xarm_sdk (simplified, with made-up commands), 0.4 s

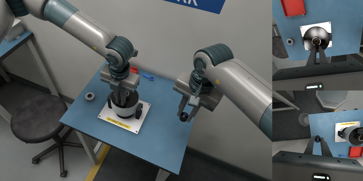R 612 -169 205, 0 0 -100, 0 100 0, 26. L 551 72 141, 0 0 -100, 24 -97 0, 12. Base. Camera 240 -208 766, 50 34 -80, 60 -80 4
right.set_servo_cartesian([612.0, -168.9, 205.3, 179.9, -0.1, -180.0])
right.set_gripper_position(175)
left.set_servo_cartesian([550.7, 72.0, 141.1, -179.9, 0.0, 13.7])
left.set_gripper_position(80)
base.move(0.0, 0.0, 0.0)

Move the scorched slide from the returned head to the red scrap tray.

right.set_servo_cartesian([612.0, -168.9, 205.4, 179.9, -0.1, -180.0])
right.set_gripper_position(129)
left.set_servo_cartesian([551.8, 72.8, 159.2, -179.9, 0.1, 13.2])
left.set_gripper_position(2)
base.move(-0.1, 0.0, 0.0)
